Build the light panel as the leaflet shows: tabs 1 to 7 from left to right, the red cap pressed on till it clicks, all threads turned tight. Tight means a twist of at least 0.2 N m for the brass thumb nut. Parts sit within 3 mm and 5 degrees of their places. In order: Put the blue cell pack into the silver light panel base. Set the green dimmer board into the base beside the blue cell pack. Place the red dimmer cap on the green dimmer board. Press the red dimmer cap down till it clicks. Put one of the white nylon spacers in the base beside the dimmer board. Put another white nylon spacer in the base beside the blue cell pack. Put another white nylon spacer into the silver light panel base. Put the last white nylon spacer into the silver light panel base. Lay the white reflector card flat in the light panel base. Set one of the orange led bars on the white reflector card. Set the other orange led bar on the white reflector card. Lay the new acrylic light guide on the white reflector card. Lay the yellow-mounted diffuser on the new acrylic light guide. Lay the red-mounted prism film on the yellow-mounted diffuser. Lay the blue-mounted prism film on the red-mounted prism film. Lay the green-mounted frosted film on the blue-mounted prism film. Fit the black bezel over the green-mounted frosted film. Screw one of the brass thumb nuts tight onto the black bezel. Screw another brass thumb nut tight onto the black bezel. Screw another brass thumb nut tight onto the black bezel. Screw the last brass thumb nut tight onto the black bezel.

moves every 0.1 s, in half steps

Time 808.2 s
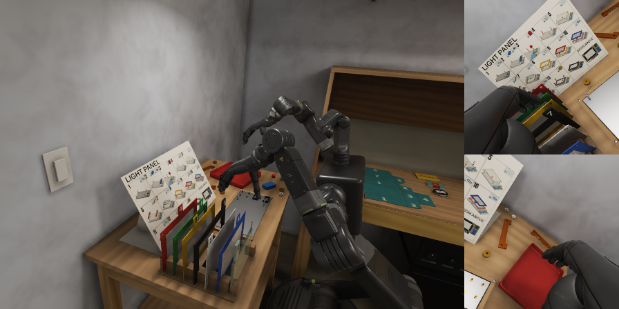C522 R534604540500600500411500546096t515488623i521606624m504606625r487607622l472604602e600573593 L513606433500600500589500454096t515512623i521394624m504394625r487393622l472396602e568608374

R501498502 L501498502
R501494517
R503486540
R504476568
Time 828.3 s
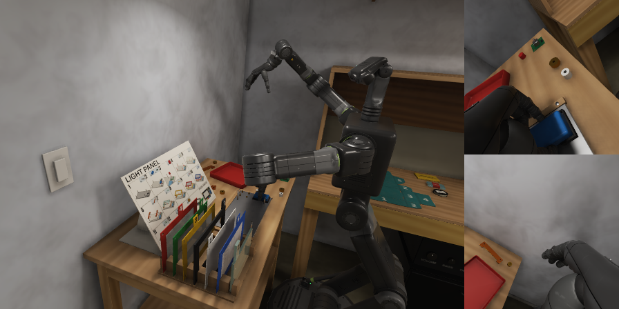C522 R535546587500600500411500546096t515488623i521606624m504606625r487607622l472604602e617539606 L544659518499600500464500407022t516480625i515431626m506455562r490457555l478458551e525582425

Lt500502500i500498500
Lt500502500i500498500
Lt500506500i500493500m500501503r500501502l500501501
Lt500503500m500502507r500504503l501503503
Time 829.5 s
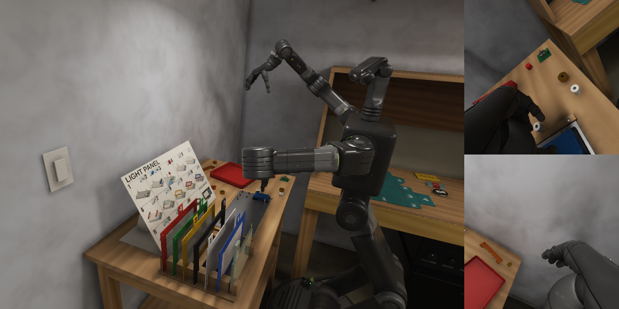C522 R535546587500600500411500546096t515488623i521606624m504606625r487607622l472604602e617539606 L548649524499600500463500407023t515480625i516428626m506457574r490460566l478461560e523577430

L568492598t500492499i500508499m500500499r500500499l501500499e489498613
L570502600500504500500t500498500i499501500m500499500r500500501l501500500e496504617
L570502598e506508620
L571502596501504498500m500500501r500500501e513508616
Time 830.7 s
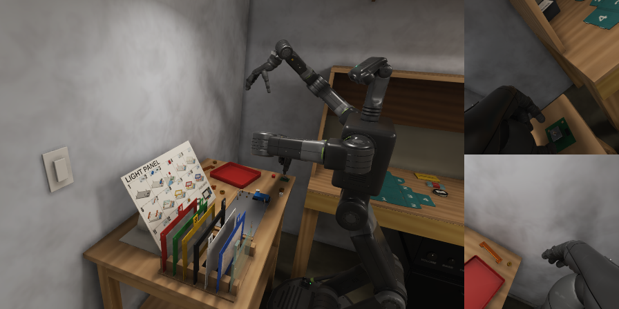C522 R535546588500600500411500546096t515488623i521606624m504606625r487607622l472604602e617539606 L584654576500600499457499410019t515477625i515429625m506457574r490460567l479461560e536586488

hold
hold
hold
hold
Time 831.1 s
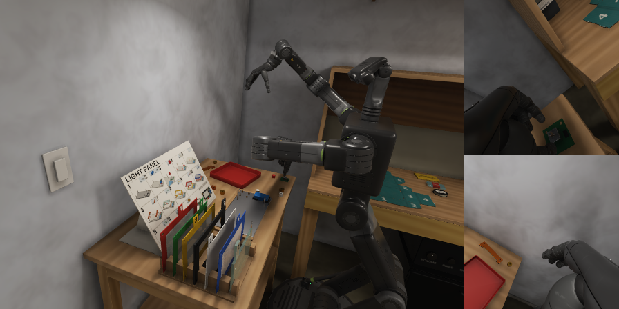C522 R535546588500600500411500546096t515488623i521606624m504606625r487607622l472604602e617539606 L584655576500600500457500410019t515477625i515429625m506457574r490460567l479461560e536589488

hold
hold
L499496496
hold
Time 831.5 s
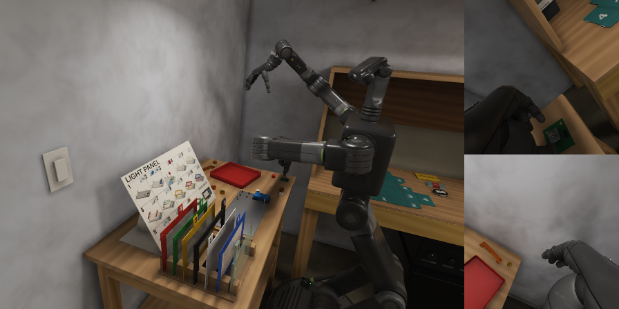C522 R535546588500600500411500546096t515488623i521606624m504606625r487607622l472604602e617539606 L584655576500600500457500410019t515477625i515429625m506457574r490460567l479461560e536589488

hold
L501498498
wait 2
L501516498e503526497
L501532498e508550494
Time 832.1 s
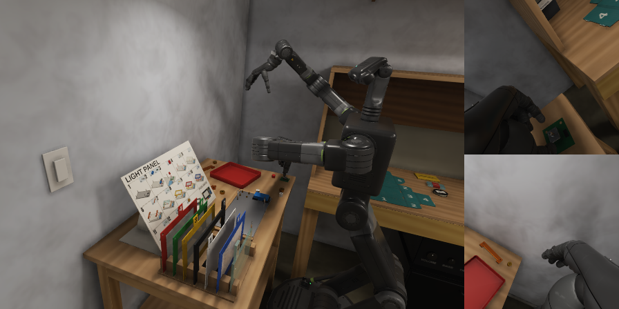C522 R535546588500600500411500546096t515488623i521606624m504606625r487607622l472604602e617539606 L584657576500600500457500410019t515477625i515429625m506457574r490460567l479461560e536590488

L501540498e510558493
L501530498e510542494
L501518498
L501506496
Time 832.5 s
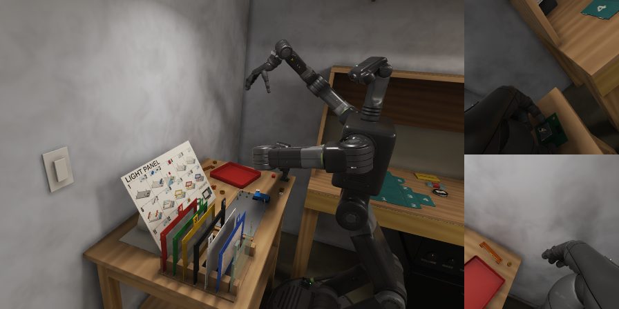C522 R535546588500600500411500546096t515488623i521606624m504606625r487607622l472604602e617539606 L584662577500600500457500410019t515477625i515429625m506457574r490460567l479461560e538598487

hold
Lt500496500i500503500
Lt500494500i500505500
Li500505500
Lt500495500i500506500
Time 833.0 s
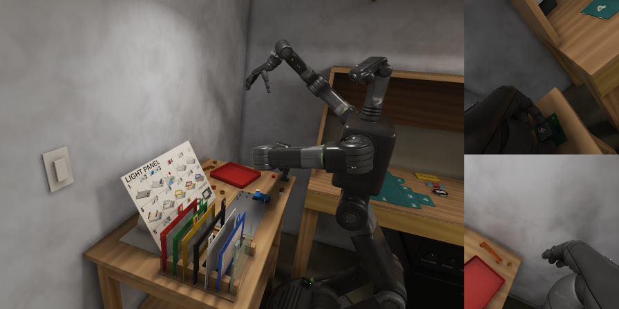C522 R535546588500600500411500546096t515488623i521606624m504606625r487607622l472604602e617539606 L584663576500600500457500410012t515472625i515433626m506457574r490460567l479461560e538599487

Lt500495500i500506500
Li500506500
Li500502500
Lt500494498i501507498m500500499r500500499l500500499
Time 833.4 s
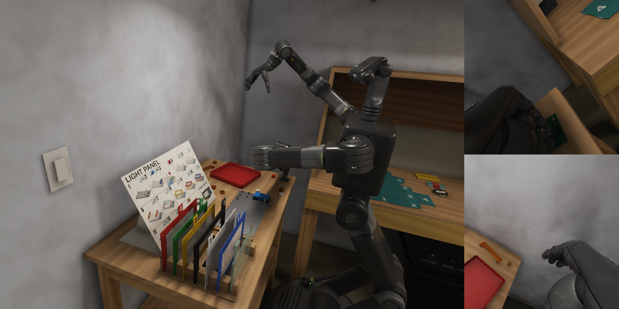C522 R535546588500600500411500546096t515488623i521606624m504606625r487607622l472604602e617539606 L584662576500600500457500410008t515470625i515437626m506457574r490460567l479461560e538599487

Lt501488496i502512496m500500497r500500497l500500497
Lt502484494i503516494
Lm500500497r500500497l501500497
Lt501484495i502516495m500500497r500500497l501500497
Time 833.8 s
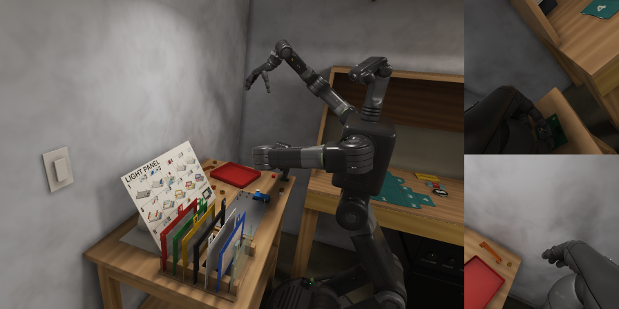C522 R535546588500600500411500546096t515488623i521606624m504606625r487607622l472604602e617539606 L584663576500600500457500410006t515468624i516439625m506457571r490460563l479461557e538599487

Lm500500497r500500497
Lm500500497r500500497l500500498
Lm500500497r500500497l500500498
hold
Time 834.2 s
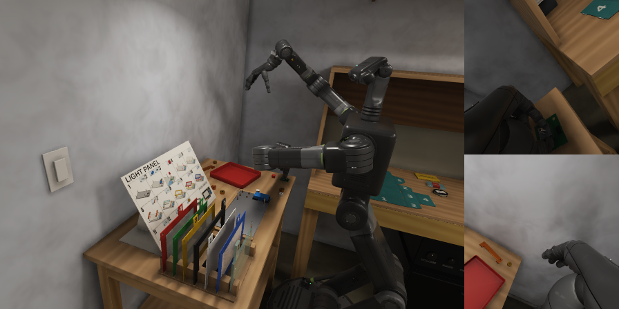C522 R535546588500600500411500546096t515488623i521606624m504606625r487607622l472604602e617539606 L584662576500600500457500410006t515469624i515439626m507456568r491460560l479461554e538599487

L501484498t502484495m500500497r500499497l500499498
L499458496
L482442483
L459444462501498498500m500499498r499499499l500499499
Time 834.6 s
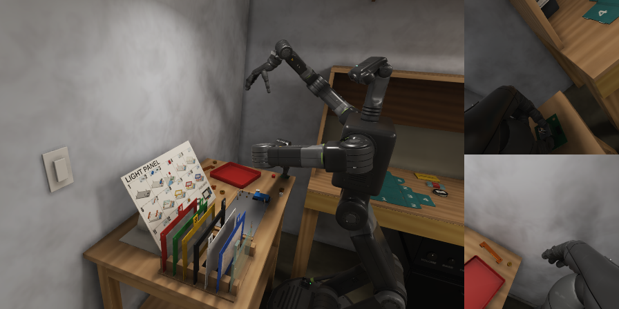C522 R535546588500600500411500546096t515488623i521606624m504606625r487607622l472604602e617539606 L583656576500600500457500410006t515469624i515439626m507456565r491459557l479460552e536595486

L434460440
L422476429500498500500
L418490423500498500500r500498499l500499499e462486413
L416494423500496500500e467486410
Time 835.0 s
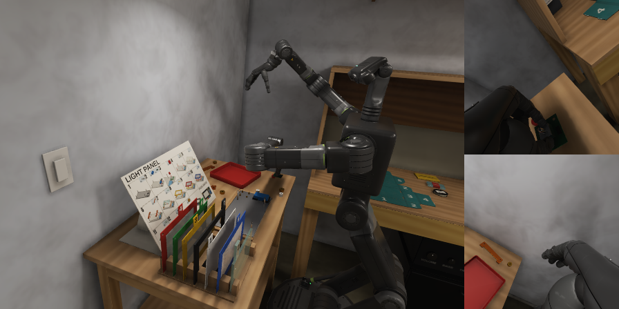C522 R535546588500600500411500546096t515488623i521606624m504606625r487607622l472604602e617539606 L569651563500600500458500409006t515469624i515439626m507455563r490458556l478459551e528592470

L416494423
L417494425498498499500
L416494423498498499500
L416494423500496500500
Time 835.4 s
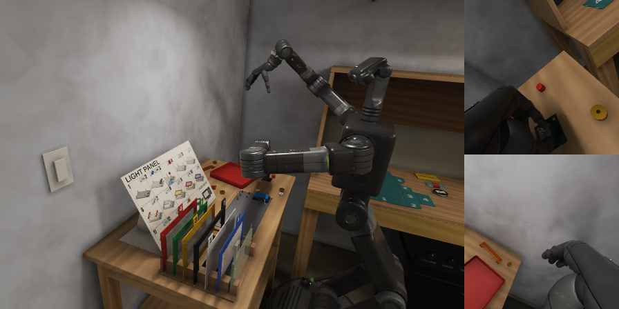C522 R535546588500600500411500546096t515488623i521606624m504606625r487607622l472604602e618539606 L552650549500600500460500408006t515469624i515439626m507455563r490457556l478458550e524590452

L418496423e496492416
L418496423500498500500
L417494425498498499500
L420494428498496499500
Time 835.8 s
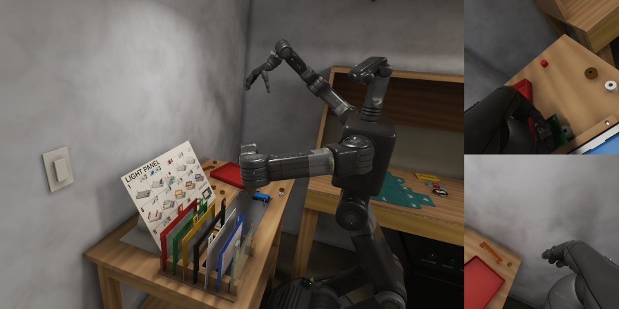C522 R535546588500600500411500546096t515488623i521606624m504606625r487607622l472604602e618539606 L535650534501600500462501407006t515469624i515439626m507455563r490457556l478458550e524590436

L430502437
L450516455
L473522472
L489512489
